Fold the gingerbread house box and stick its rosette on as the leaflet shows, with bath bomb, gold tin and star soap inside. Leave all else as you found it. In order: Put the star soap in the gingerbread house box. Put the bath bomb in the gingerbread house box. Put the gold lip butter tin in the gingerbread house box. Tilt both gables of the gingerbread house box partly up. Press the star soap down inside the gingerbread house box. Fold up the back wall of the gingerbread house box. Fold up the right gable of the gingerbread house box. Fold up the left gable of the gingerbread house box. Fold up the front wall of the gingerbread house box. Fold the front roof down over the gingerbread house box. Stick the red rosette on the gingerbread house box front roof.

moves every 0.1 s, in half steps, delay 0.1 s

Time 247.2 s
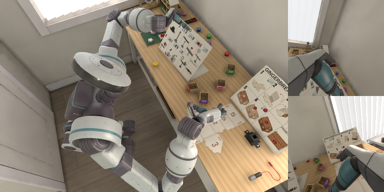C558 R568731370506566574600499493119t521486652i530630654m506630655e501785267 L548698509578560517516506402119t521513652i530370654m506370654e434713544

hold
Li499500500m500502500
Li497500500m500524498
Li494500500m500554482
Li493500499m502567454
Lm503549448
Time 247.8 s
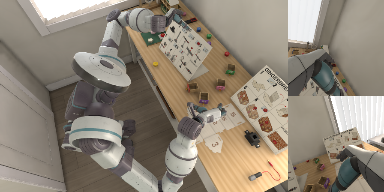C558 R568731370506566575600499493119t521486652i530630654m506630655e501785267 L548698509578560517516506402103t521514652i525371653m505411645e434713544

Lm502521463
hold
Lm500502492
Lm500501494
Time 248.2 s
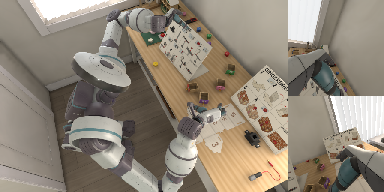C558 R568731370506566575600499493119t521486652i530630654m506630655e501785267 L548698509578560517516506402084t521514652i522375654m508445599e434713544

B499498500
B495494501
B491488503
B486482504
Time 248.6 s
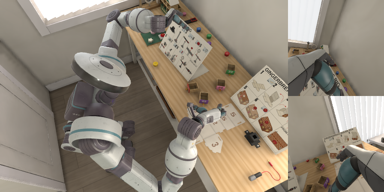C558 R567731369506567574600500493119t521486652i530630654m506630655e500785267 L547698509578560517517506402083t521514652i522375654m508446593e433713543

B481476505
B478472506
B475468507
B473466507
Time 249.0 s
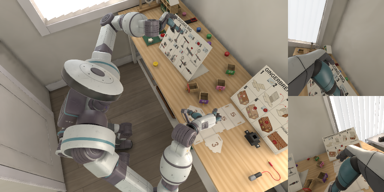C558 R560731362505566575600499494119t521486652i530630654m506630655e495785259 L538698502578560518518506402083t521514652i522375654m508446593e423713535

B472464507
B472463508
B472463508
B473465508
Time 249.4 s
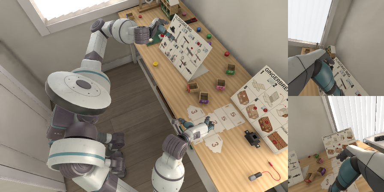C558 R547731349503566575600499497119t521486652i530630654m506630655e485785246 L522698488578560520520506402083t521514652i522375654m508446593e408713520

B474468507
B477471506
B481475505
B485480504
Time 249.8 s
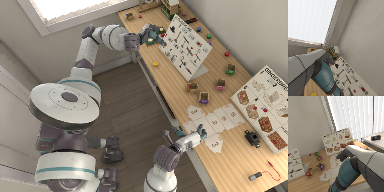C558 R536731339502566575600499499119t521486652i530630654m506630655e477785234 L508697477577559522522506403083t521514652i522375654m508446593e394713506

B489486503
B494493501
hold
hold
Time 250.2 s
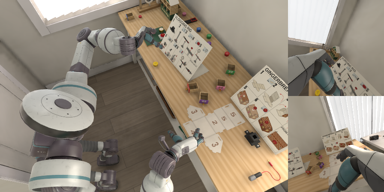C558 R533731334501566575600499499119t521486652i530630654m506630655e473785228 L504697472577559522523506403083t521514652i522375654m508446593e388713500

hold
hold
hold
hold
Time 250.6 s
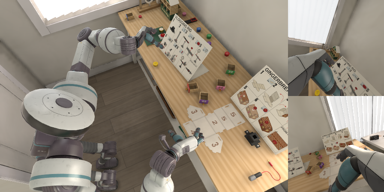C558 R533731335501566575600499499119t521486652i530630654m506630655e473785228 L504698473577560522523506403083t521514652i522375654m508446593e388713500

hold
hold
hold
L502504506
L506512520497498499500
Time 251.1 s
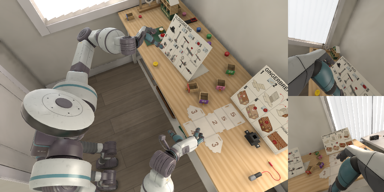C558 R533731335501566575600499499119t521486652i530630654m506630655e473785228 L504698473577560522523506403083t521514652i522375654m508446593e388713500

L510522537493496497500
L511530553493496497500
L510542567492494495500e471554493
L506552582492492495500e460558490
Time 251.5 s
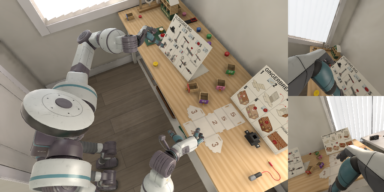C558 R533731335501566575600499499119t521486652i530630654m506630655e473785228 L506702479577560521525503403083t521514652i522375654m508446593e386719499

L499564597492490495500e454568485
L491576611493486497500e452574481
L479586621496484498500e446576476
L465594626497484499500e437576469
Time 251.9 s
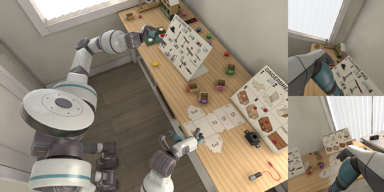C558 R533731335501566575600499499119t521486652i530630654m506630655e473785228 L506714499577559523532496405083t521514652i522375654m508446593e377733496

L450600628497482499500e432572466
L436600625501482502500e428562463
L425602619502482503500e432556461
L420596607503482505500e434548462
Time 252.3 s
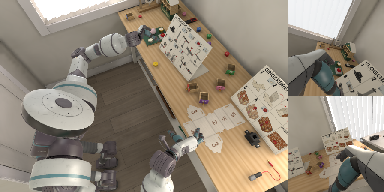C558 R533731335501566575600499499119t521486652i530630654m506630655e473785228 L499732523574560529541494409083t521514652i522375654m508446593e363747489

L418588594503484508500e438538464
L420576579503486508500e448530467
L431562562503488505500e455522472
L447546544503490505500
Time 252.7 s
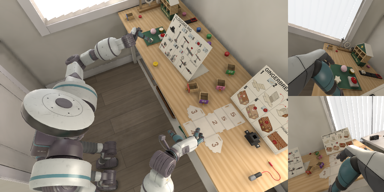C558 R533731335501566575600499499119t521486652i530630654m506630655e473785228 L482751545568563538551497414083t521514652i522375654m508446593e351756482

L465528527
L484512513
hold
hold
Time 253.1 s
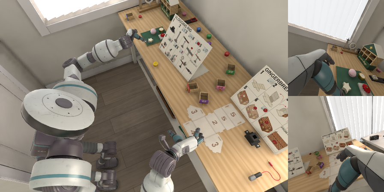C558 R533731335501566575600499499119t521486652i530630654m506630655e473785228 L472760553564564542555500417083t521514652i522375654m508446593e346758478

hold
L502506503500506500500t500498501i499503501
L505510508500512500500t500495501i499505500
L507514510500514500500i500505500
L507512510500516500500t500494501i500502499
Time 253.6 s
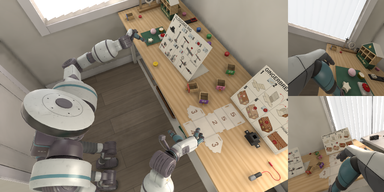C558 R533731335501566575600499499119t521486652i530630654m506630655e473785228 L473761554565564540552500415080t521512652i521379655m508446593e345759478

L507514510502516499500t500495501
L507514510501516497500i500496498e484496494
L505514508499516498500i500495498e485494495
L507510510500516500500t500499499i500495498
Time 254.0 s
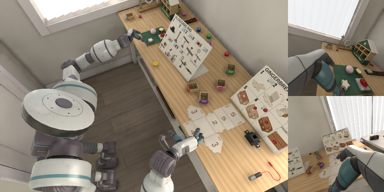C558 R533731335501566575600499499119t521486652i530630654m506630655e473785228 L475764556570564532542500409069t522505654i522386657m508446593e342759476

L505512511502516499500t500497500i500490498
L507512510502516499500t500497500
L507512510499516498500t500496500
L507512510499516498500
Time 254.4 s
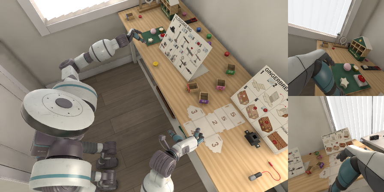C558 R533731335501566575600499499119t521486652i530630654m506630655e473785228 L476766557573564525533500405069t522503654i522382656m508446593e340758476

L507514510502516499500t500497499
L507514510502516499500t500497499
L507512510500516500500t500496500
L507512510499516498500t499494500
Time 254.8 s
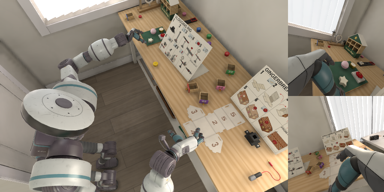C558 R533731335501566575600499499119t521486652i530630654m506630655e473785228 L478769559576563517521500402067t522499653i522378655m508446593e339757476

L507512510499516498500t499494500e493478507
L507512510502514499500e494476509
L507510510502514499500t500495500e497476509
L508512509500514500500t500495500e501482509
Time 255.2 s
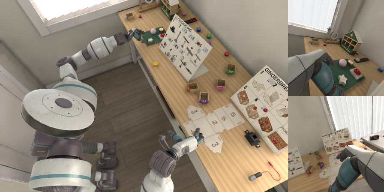C558 R533731335501566575600499499119t521486652i530630654m506630655e473785228 L480772561577563506508500400060t521492653i522378655m508446593e337752477

L513514508500512500500e507484510
L514516507500510500500t500496500
L518518505t500496500
L523520502500504500500
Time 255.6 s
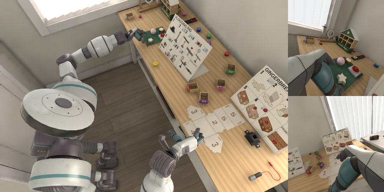C558 R533731335501566575600499499119t521486652i530630654m506630655e473785228 L482774562578563500500500400056t521488653i522378655m508446593e338748479

L526522500t500497500
L525520498
L516514499t500498500
Lt500498500
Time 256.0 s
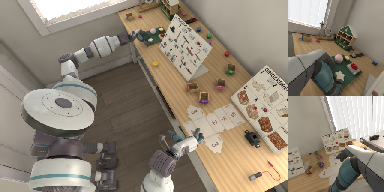C558 R533731335501566575600499499119t521486652i530630654m506630655e473785228 L487779562578563498497500400052t521484653i522378655m508446593e342749481

L500500500
hold
Lt500498500
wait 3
Lt500499500
hold
hold
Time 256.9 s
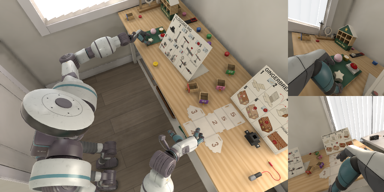C558 R533731335501566575600499499119t521486652i530630654m506630655e473785228 L488780562578563498498500400048t522480653i522378655m508446593e343749481

Lt499499500
hold
Lt500502500i500499500
Lt500499500i500503501m500500498
Lt500495500i500507502m501501496
Lt500492499i500510502
Lm500500496
Lt500495499i500504500m500500496
Lt500497500i500500499m500500496
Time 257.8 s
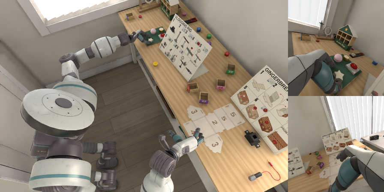C558 R533731335501566575600499499119t521486652i530630654m506630655e473785228 L488780562578563498498500400036t522474652i522390658m509447589e343749481

Lt499504501i499487497m500499505
Lt499501501i499487496
hold
Lt500498501
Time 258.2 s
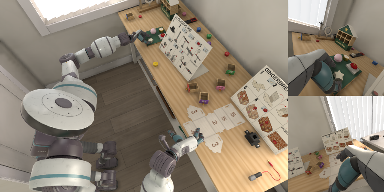C558 R533731335501566575600499499119t521486652i530630654m506630655e473785228 L488780562578563498498500400038t521474653i522386657m509446591e343749481

Lt500498500i500501499m500500501
Lt500497500i500505500
Li500506500
Li500506500
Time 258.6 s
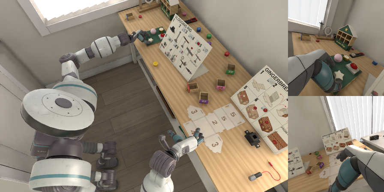C558 R533731335501566575600499499119t521486652i530630654m506630655e473785228 L488780562578563498498500400037t522473653i521384654m509446593e343749481

Li500506500
Li500506500
Li500506500
Lt500498500i500506500
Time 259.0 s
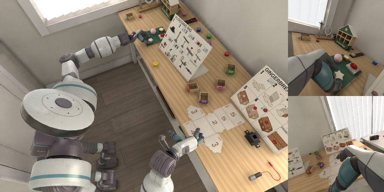C558 R533731335501566575600499499119t521486652i530630654m506630655e473785228 L488780562578563498498500400032t522472653i521392654m509446593e343749481

Li500506500
Li500505500
Lt499498500i500505500
Lt499497500i500505500
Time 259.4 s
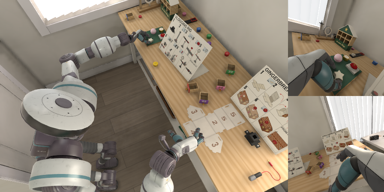C558 R533731335501566575600499499119t521486652i530630654m506630655e473785228 L488780562578563498498500400028t522470653i521399654m509446593e343749481

Li500505500
Lt499496499i500505500
Lt499496499i500505500
Li500505500
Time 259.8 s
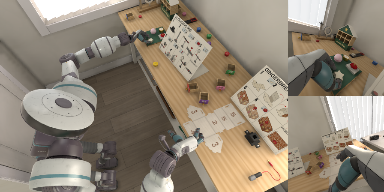C558 R533731335501566575600499499119t521486652i530630654m506630655e473785228 L488780562578563498498500400023t522468654i521405654m509446593e343749481

Lt500498500i501504500
Lt500498500i501504500
Li501504500
Lt500498500i500504500
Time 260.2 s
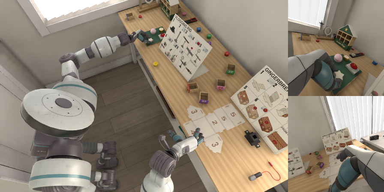C558 R533731335501566575600499499119t521486652i530630654m506630655e473785228 L488780562578563498498500400017t522465653i522410655m509446593e343749481

Lt500497500i500504500
Li500504500
Lt499497500i500504500
Lt499497500i500504500
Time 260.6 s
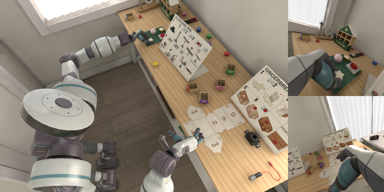C558 R533731335501566575600499499119t521486652i530630654m506630655e473785228 L488780562578563498498500400013t522463653i523414655m509446593e343749481

L500498500t499496500i500501500
L500494500t500498499i500502499m500500499
L500484500t501495498i501506498m500500496
L500472500t501498499i501505499
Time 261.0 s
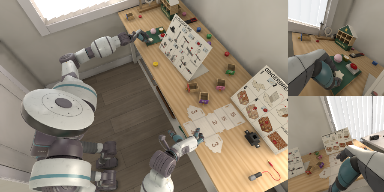C558 R533731335501566575600499499119t521486652i530630654m506630655e473785228 L488779562578563498498500400010t521461653i523416655m509446593e343749481

L500462500t500497499m500500496e497482507
L502454499i500503500m500500496e497482507
L506444491501504502500m500500496e499474510
L516434473498514508500t501496499m500500496
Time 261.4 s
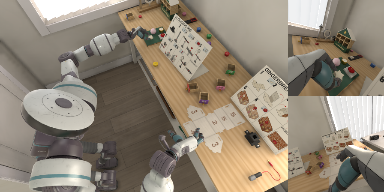C558 R533731335501566575600499499119t521486652i530630654m506630655e473785228 L488772562578563498498500400010t521462653i523417654m509445588e343747482

L528430451496524512500
L537438428498526511500t501495499i501505499m500500497
L540450414499522510500t501496499i501504499
L543458408500518507500t501495499i501505499e509478511
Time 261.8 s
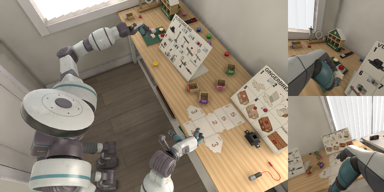C558 R533731335501566575600499499119t521486652i530630654m506630655e473785228 L494758550572568486482498402010t522461653i523417655m509445583e344738486

L543462405501518504500t501494499i501506499m500499498e512478511
L540466404499518503500t501493498i501507498m500499497
L541470402499518503500t501492498i501508498
L541474402498516501500t501491498i501509498
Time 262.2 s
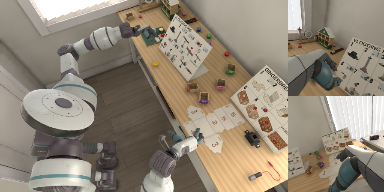C558 R533731335501566575600499499119t521486652i530630654m506630655e473785228 L502750529567571478470498405010t522461653i523418654m509444580e346734488

L543476401498516501500t501493498i501507498m500500499e525486512
L543478401498516501500t501492498i501508498e526480514
L543482401499516503500e527478516
L543484401500514500500e534476516
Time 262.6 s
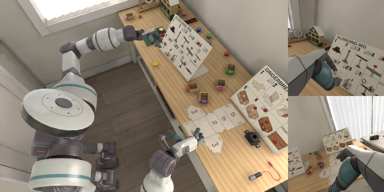C558 R533731335501566575600499499119t521486652i530630654m506630655e473785228 L511745508563572470460497408010t522461653i523418654m509444579e351731490

L543486401500514500500t500495499i500505499
L541488399500514500500t500497500i500503500
L543490401498514501500t500496499m500500502
L543490398497514499500t500497499
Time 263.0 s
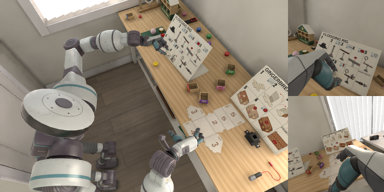C558 R533731335501566575600499499119t521486652i530630654m506630655e473785228 L519743486560572465451498413011t522462653i523417655m509444579e359727494

L543492398499514498500m500501503e551464517
L541496399499514498500t501496499
L543498398499514498500t500496499
L541498399499514498500i501505499
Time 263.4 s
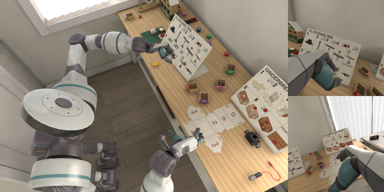C558 R533731335501566575600499499119t521486652i530630654m506630655e473785228 L528741465556571458443497418010t522462653i523417655m509445582e370720497

L541500399500514500500i500504499
L541504399499514498500
L543504398499514498500t501496499
L543506398499514498500t501495499i501505499
